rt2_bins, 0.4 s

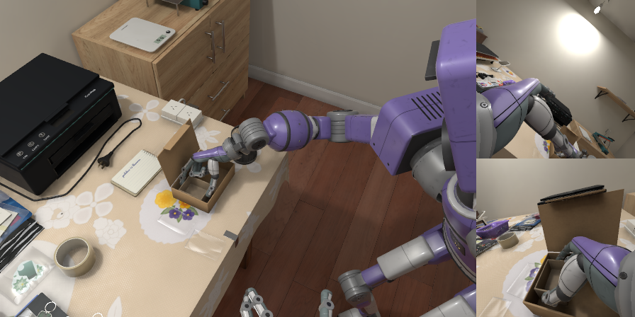R 564 -391 44, 50 50 -71, 71 -70 0, 48, tips 15 4 124, 15 90 125, 7 45 65, -10 42 58. L 504 76 369, -17 -97 -16, -96 20 -21, 96, tips 15 12 123, 21 -106 124, 4 -106 125, -13 -107 122. Camera 637 247 937, -19 -61 -77, -96 29 0

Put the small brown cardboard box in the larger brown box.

0 128 128 128 128 128 128 117 128 122 128 128 133 128 128 128 128 128 128 128 128 128 128 128 128 128 0 128 128 128 128 128 128 128 128 128 128 128 128
